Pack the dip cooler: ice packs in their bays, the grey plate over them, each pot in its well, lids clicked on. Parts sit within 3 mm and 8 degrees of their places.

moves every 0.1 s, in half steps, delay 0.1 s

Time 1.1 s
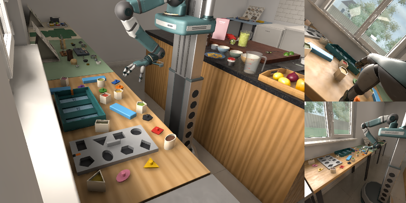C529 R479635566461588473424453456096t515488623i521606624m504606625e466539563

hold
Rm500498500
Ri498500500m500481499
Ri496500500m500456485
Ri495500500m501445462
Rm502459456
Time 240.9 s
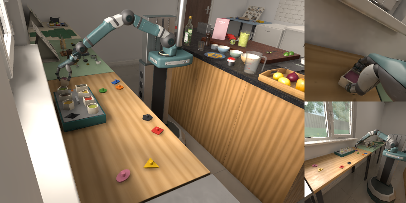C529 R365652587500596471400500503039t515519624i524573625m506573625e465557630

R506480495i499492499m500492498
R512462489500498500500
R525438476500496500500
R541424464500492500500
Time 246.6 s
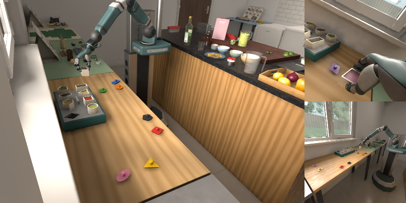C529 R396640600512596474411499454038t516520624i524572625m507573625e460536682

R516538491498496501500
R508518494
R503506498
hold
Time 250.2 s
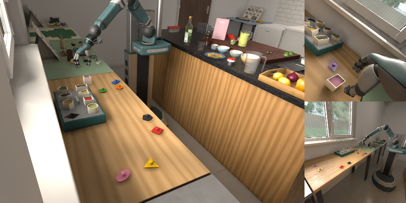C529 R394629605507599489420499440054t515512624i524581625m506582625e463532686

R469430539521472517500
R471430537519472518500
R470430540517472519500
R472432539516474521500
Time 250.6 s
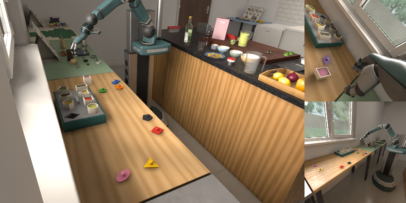C529 R387614613494600504434499424054t515512624i524581625m506582625e465527692

R477446530512480516500
R484466522508488511500
R490482513505494506500
R496494505
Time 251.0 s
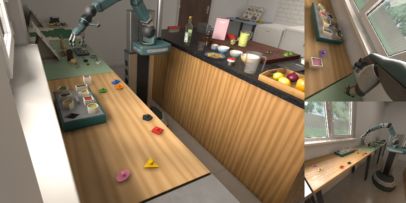C529 R382602620481598511447499415054t515512624i524581625m506582625e467523697

hold
R500502500500500500500
R500500500
B507500503
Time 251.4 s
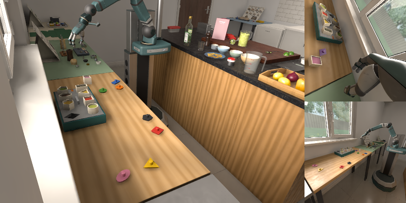C529 R381602621480597512448499415054t515512624i524581625m506582625e467523697

B518500508
B532500513
B543501518
B552501522
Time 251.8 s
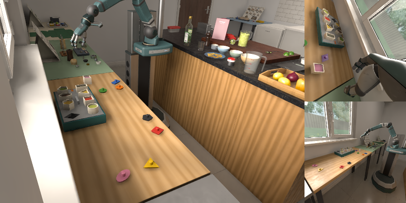C529 R389601610480597511450499413054t515512624i524581625m506582625e472523690

R502500499 B559501524
R502500499 B563501525
B564502527
B561502526
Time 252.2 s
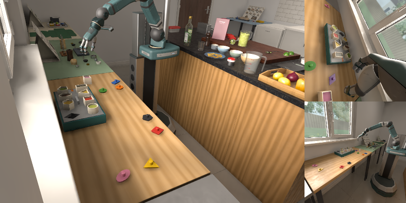C529 R413601580479597510456499410054t515512624i524581625m506582625e488523668

B555501522
B548501518
R498500501 B538501515
B525500510
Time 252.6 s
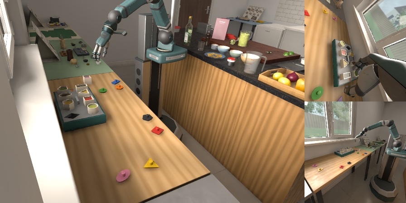C529 R435601556478597508463500407054t515512624i524581625m506582625e505523647

B512500504
B506500499
B510500492
R503500498 B519500484
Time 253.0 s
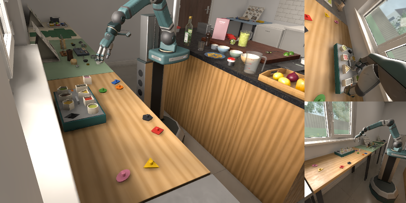C529 R439601551478597508463499407054t515512624i524581625m506582625e511523641

B529500478
R500500500 B538499471
B545499464
B552498460
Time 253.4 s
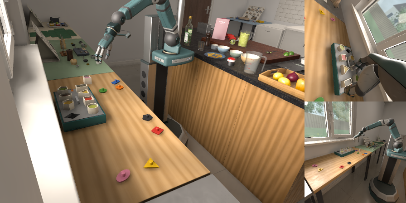C529 R438601547479597510456499410054t515512624i524581625m506582625e515523633

B558498455
B563497452
R499502498 B567497450
B570497448
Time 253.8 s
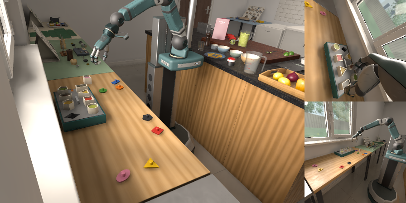C529 R434601540480597512445499417054t515512624i524581625m506582625e522523616

B570497447
B570496446
B569496447
B567497450
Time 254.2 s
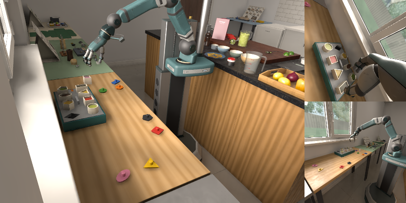C529 R429601533482597516432499427054t515512624i524581625m506582625e528523593

B563497454
B558497457
B552498462
B545498468
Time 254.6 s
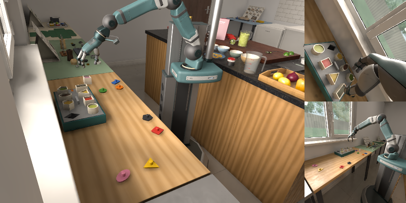C529 R423602527485597518422499437054t515512624i524581625m506582625e530523572

B537499472
R500498503 B529499479
B520499485
R502500499 B510499492
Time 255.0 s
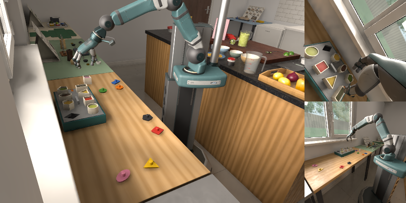C529 R420601523486597519418500443054t515512624i524581625m506582625e529523559

hold
hold
hold
hold
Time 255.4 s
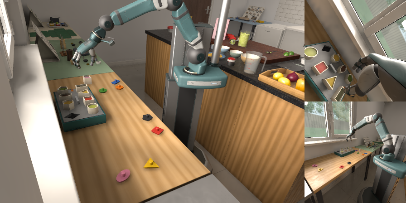C529 R420602523486597519417499444054t515512624i524581625m506582625e529523557

R495508516501500502500 B500500500
R491520537504500502500
R485534559506502505500
R478542577509502506500
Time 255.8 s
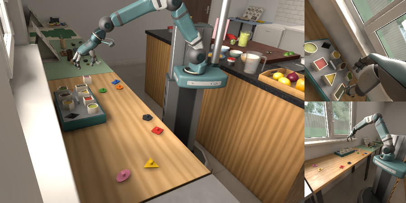C529 R419604528485597521417500444054t515512624i524581625m506582625e529523558

R475546587510502507500
R475548589510502507500
R475550589510502507500
R475550592510504507500
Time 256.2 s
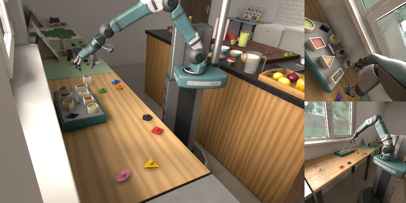C529 R414615546481594528416500445054t515512624i524581625m506582625e525525562

R475548592510504507500
R475548592510504507500
R475550592510504507500
R476548591512504506500
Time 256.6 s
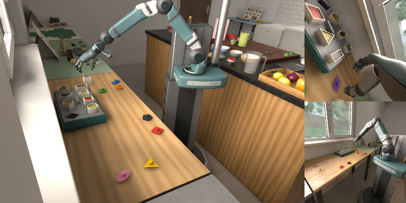C529 R408625565478591536415500448054t515512624i524581625m506582625e519529567

R476548591512504506500
R476548591510504507500
R475552589510504507500
R479552581510504507500
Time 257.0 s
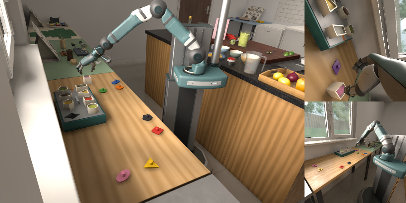C529 R403635585475586544413500450054t515512624i524581625m506582625e512536574

R485544559508502504500
R491532537505502504500
R496516518
hold
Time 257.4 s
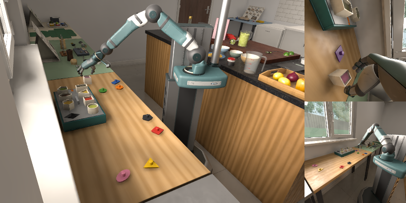C529 R400644596473584548412500452054t515512624i524581625m506582625e506543579

R501500502
hold
hold
R500516500
R500532500t500505500i500495500m500495500
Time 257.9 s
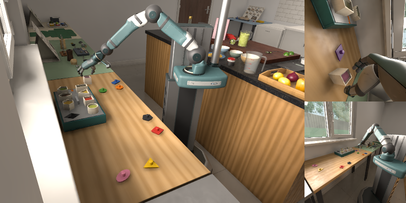C529 R400644596473583548412500452054t515512624i524581625m506582625e506543579

R500540500
R500534500t500505500i500495500m500495500
R502520499t500504500i500495500m500495500
R500506500t500504500i500495500m500495500
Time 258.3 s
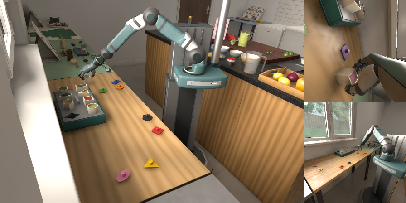C529 R400651597473583548412500452045t515516624i524577625m506577625e503547580

Rt500504500i500495500m500495500
Rt500501500i500499500m500499500
Rt500507499i499498499m500498499
Rt501513498i499495499m500495499
Rt501516497i499493499m500493498
R500498500
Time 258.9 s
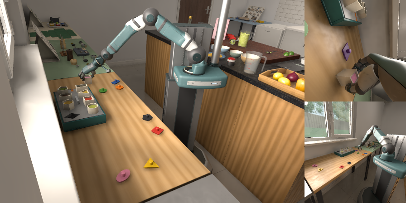C529 R400652597473583548412500452039t515519624i524573625m506573625e503547580

R500480497t501516497i499491499m500491498
R500460490500498500500
R497436472500494500500
R495422454500492500500
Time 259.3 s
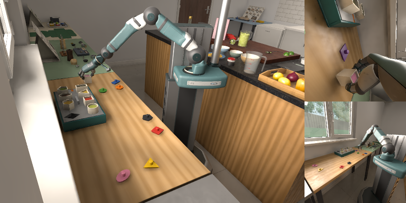C529 R400648596473583548413500451037t516520624i524572626m507572625e504545579

R491418439500490500500
R491422429500488500500
R491424426500488500500
R491424426499488498500
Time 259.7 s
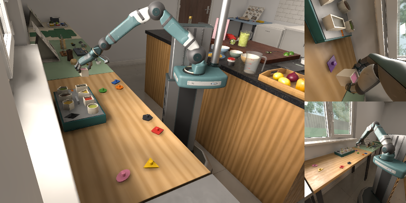C529 R398632584469583546416500445037t516520624i524572626m507572626e510538574

R490424424499488498500
R490426424500488500500
R490426424500488500500
R490426424500488500500
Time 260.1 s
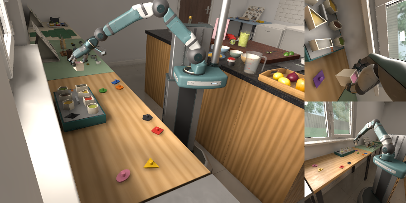C529 R396615568466583543422500438037t516520624i524572626m507572626e515533568

R490426424500488500500
R491430429500490500500
R495446444500492500500
R495464461500494500500
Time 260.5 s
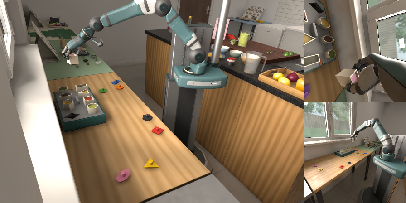C529 R393600552462583540427500431037t516520624i524572626m507572626e517532564

R498482481
hold
R500500497498500501500
hold
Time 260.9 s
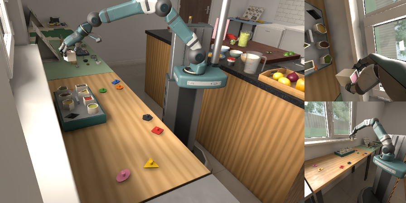C529 R393595547461583539429501429037t516520624i524572626m507572626e517532562

hold
B500500501
B497500509
B492500523
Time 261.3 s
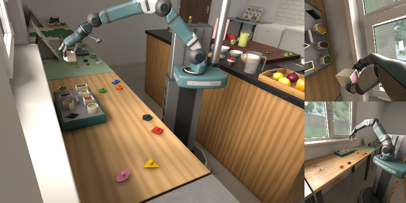C529 R393595547461583539429500429037t516520624i524572626m507572626e517532562

R501498502 B486500539
R501498502 B482499552
R502498499 B478499562
B476499568
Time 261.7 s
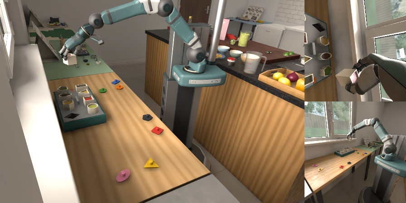C529 R398595530456583534439500421037t516520624i524572626m507572626e519531562

R500500500 B476498569
B477498568
B479499560
B483499547
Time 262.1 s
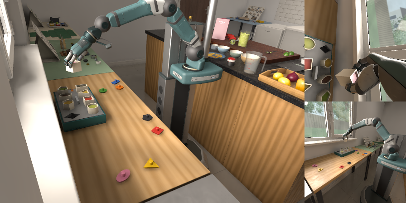C529 R411595506450583524456500410037t516520624i524572626m507572626e523532561

B487499535
R500500500 B493500520
B494500505
R498500501 B485500495
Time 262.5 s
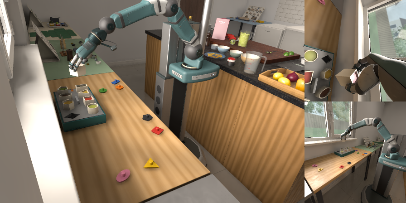C529 R418595497448583520464500407037t516520624i524572626m507572626e525532562

B469500490
R496498508 B455500486
B448501483
B448501482
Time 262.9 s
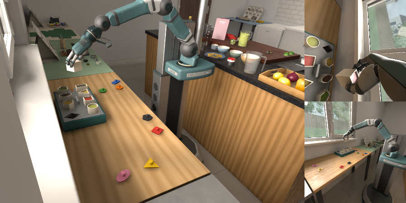C529 R408595515449583521462500408037t516520624i524572626m507572626e518532573

B455501486
B467500491
B484500496
hold
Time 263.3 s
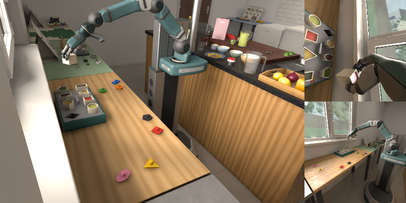C529 R396595536450584523458500409037t516520624i524572626m507572626e508532592

hold
hold
R498498504500500500500
hold
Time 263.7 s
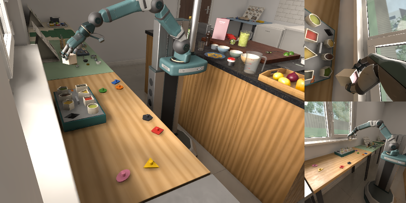C529 R396595536450583523458500409037t516520624i524572626m507572626e508532593

R502500499
hold
hold
hold
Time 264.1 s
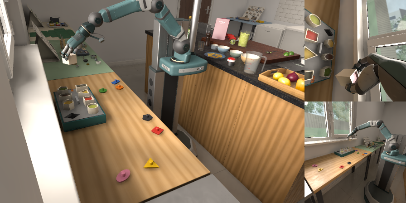C529 R396595536450583523458500409037t516520624i524572626m507572626e508532593

R505508484500498500500
R511518464500494500500
R517530439500490500500
R523540422500488500500
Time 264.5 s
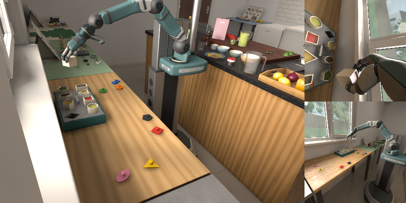C529 R398598530449583522461500408037t516520624i524572626m507572626e507533591

R528546411500486500500
R527544407498486501500
R527544407498488501500
R528546408499488498500
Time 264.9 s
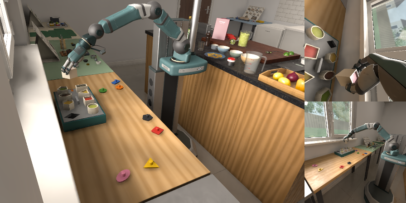C529 R402607511447583517470500405037t516520624i524572626m507572626e505539583

R530546407500488500500
R530546407500488500500
R528548408498488501500
R525548411498488501500
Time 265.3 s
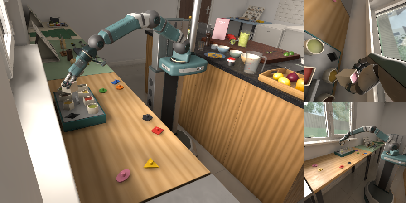C529 R408618492447584512479500402037t516520624i524572626m507572626e503549573

R523546422498490501500t500516497i500492498m499492497
R520546437500492500500
R514548456
R509552473498496501500
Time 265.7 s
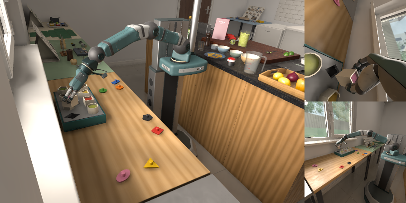C529 R412628476446584508485500401037t515519625i524572625m506572625e502563564

R506548488
R505540496
R502522499
hold
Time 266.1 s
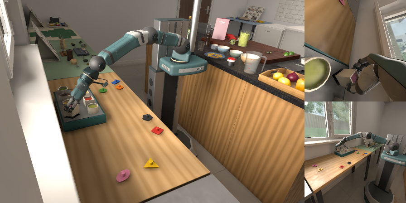C529 R413638474446584507486500401037t515519625i524572625m506572625e501569561

hold
hold
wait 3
R498504501499502498500
R500510503498504497500
